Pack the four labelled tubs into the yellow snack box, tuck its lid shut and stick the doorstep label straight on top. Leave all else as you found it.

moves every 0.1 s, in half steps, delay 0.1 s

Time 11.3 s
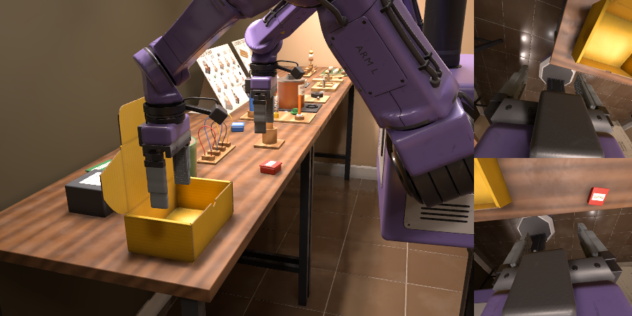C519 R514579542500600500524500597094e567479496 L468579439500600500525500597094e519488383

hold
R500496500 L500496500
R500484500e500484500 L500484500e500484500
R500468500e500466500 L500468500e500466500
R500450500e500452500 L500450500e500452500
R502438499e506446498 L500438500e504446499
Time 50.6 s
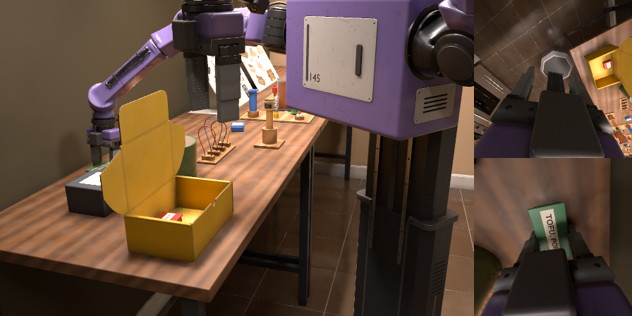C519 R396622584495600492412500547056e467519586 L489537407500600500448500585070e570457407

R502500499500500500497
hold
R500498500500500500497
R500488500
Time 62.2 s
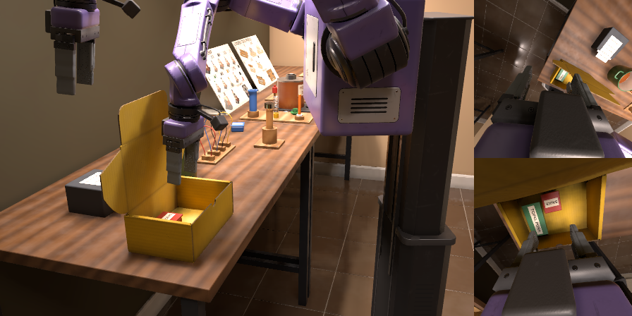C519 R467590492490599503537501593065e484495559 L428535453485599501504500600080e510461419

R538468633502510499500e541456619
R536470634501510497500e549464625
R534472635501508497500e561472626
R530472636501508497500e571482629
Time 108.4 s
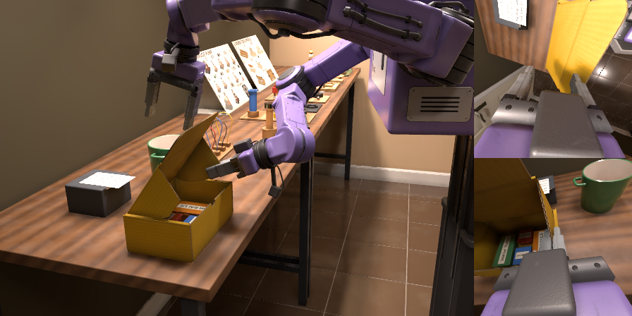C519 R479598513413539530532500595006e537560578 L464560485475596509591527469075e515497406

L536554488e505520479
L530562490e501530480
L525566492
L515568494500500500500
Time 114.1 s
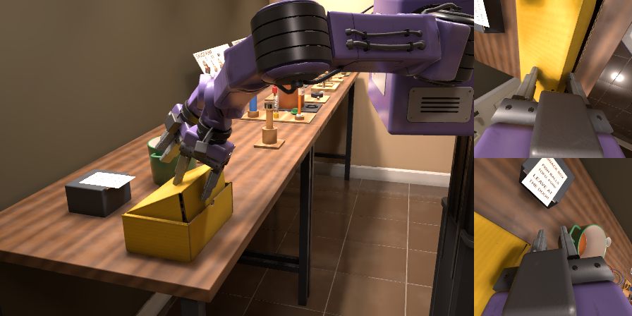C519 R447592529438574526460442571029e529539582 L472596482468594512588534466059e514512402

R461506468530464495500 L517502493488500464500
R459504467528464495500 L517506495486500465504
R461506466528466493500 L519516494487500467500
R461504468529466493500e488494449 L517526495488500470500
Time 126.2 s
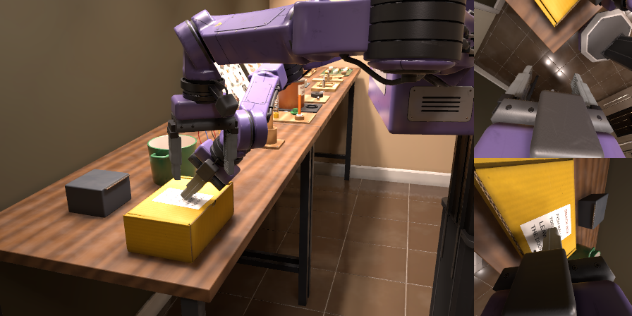C519 R467602489437574524431433526000e526541554 L482570437495600504596504529080e542507374

R455490516
R459504516
R476514510
R493514503e503508501
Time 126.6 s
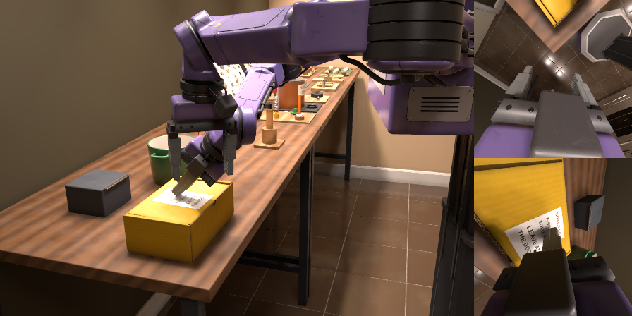C519 R461601492437574524431433526000e525540554 L482570437495600504596504529080e542507374

Re503510501
R498496501
R494488502
R473486508
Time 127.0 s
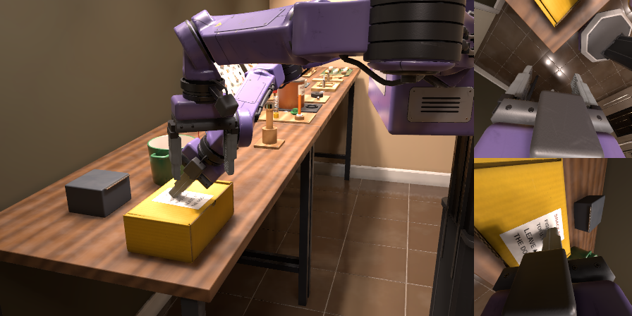C519 R460602492437574524431433526000e525540554 L482570437495600504596504529080e542507374

R457490515
R459504516
R476514510
R493514503
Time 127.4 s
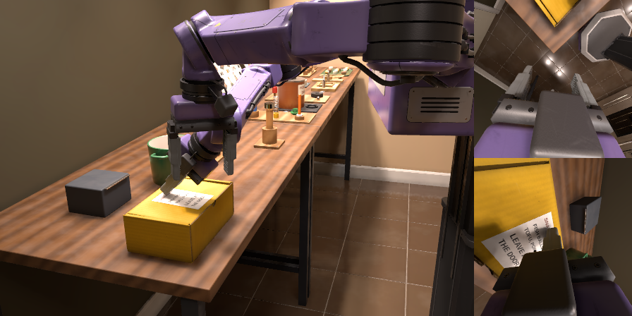C519 R455600494437574524431433526000e525539554 L482570437495600504596504529080e542507374

R500508500
hold
hold
hold
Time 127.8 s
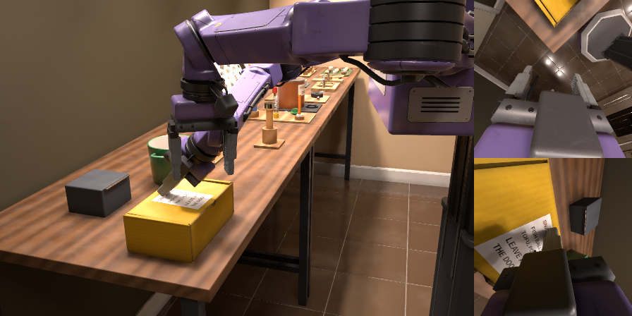C519 R454602494437574524431432526000e525539553 L482570437495600504596504529080e542507374

R500492500e502506506
R503476501e497494510
R514448503497502499500e494482522
R531428507497506497500e493474531
R562426516494512496500
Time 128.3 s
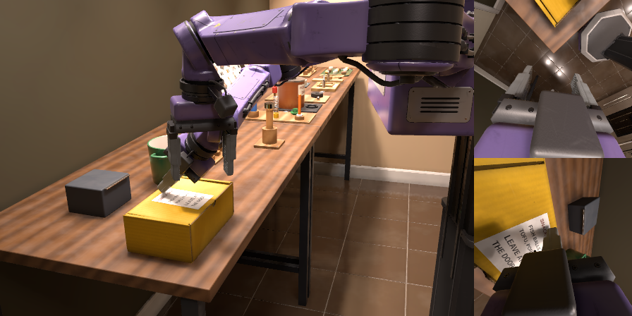C519 R454598494437574524431433526000e525538555 L482570437495600505596504529080e542507374

R587434524492518497540
R606444529490522496540e498482555
R613450530490522496540e499480552
R615450530491522493540e499470546
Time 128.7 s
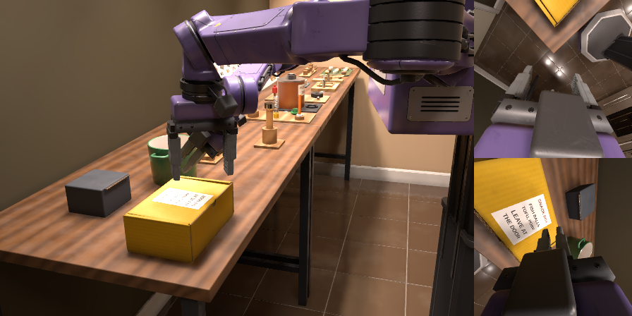C519 R467586497441577525432436535030e524534563 L482570437495600505596504529080e542507374

R615450530491522493540e498456538
R611452529491522495525e497444525
R601458527491522495500e498442522
R580468522494518496500e499450513
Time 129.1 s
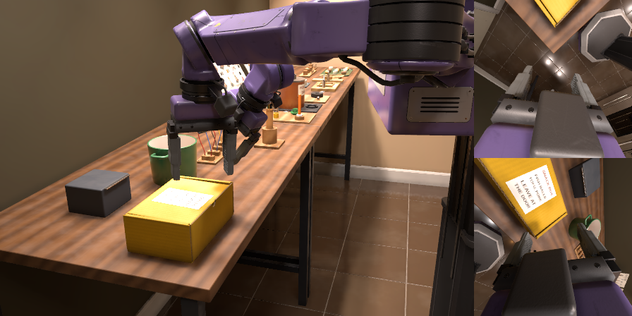C519 R489577502447580527436441549094e524525572 L482570437495600505596504529080e542507374

R555476515496512495500
R532488509499508496500
hold
hold
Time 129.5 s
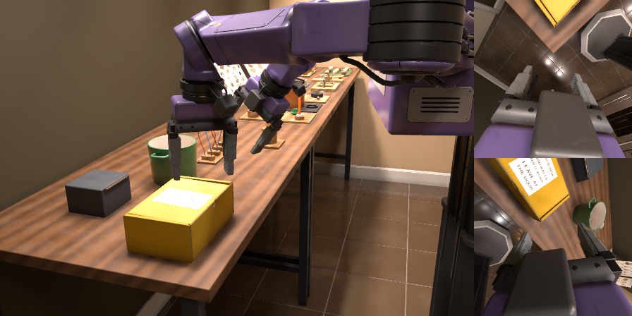C519 R498573505450582528438444555094e524520573 L482570437495600504596504529080e542507374

hold
hold
hold
hold
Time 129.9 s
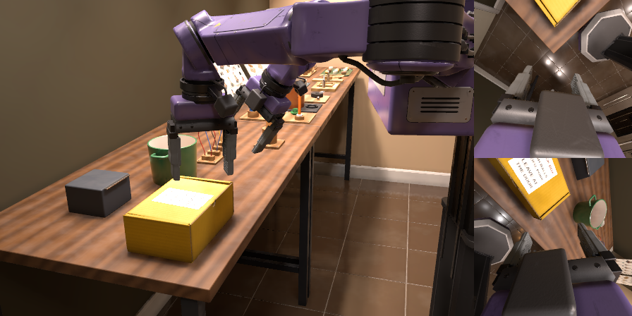C519 R499573505451582529438444555094e524520573 L482570437495600504596504529080e542507374

hold
hold
hold
hold
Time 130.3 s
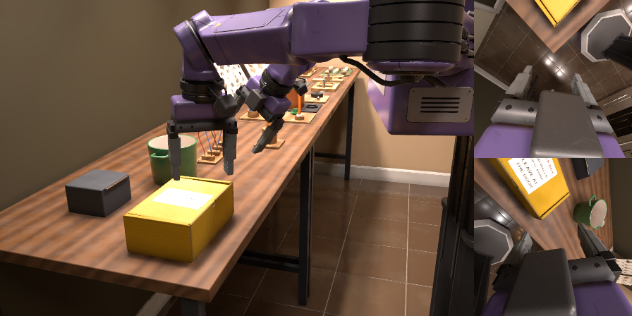C519 R499573505451582529438444555094e524520573 L482570437495600504596504529080e542507374

done
